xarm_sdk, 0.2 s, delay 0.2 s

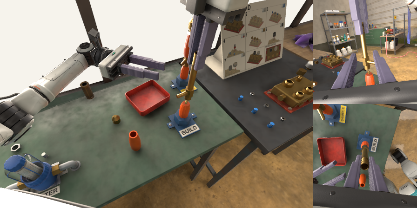R 494 -13 269, 0 0 -100, -77 -64 0, 17. L 511 88 212, -18 -98 3, -98 18 1, 40. Base. Head 12 50. Camera 145 16 501, 63 13 -77, 21 -98 0
right.set_servo_cartesian([494.0, -12.9, 269.5, -179.7, 0.0, -50.0])
right.set_gripper_position(115)
left.set_servo_cartesian([511.4, 88.5, 211.6, 11.2, -88.5, 68.2])
left.set_gripper_position(265)
base.move(0.0, 0.0, 0.0)
head.move(12.0, 50.1)

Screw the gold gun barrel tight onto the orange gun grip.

right.set_servo_cartesian([493.3, -13.3, 267.0, -180.1, -0.3, -20.5])
right.set_gripper_position(0)
left.set_servo_cartesian([511.4, 88.3, 212.0, 8.4, -88.5, 71.0])
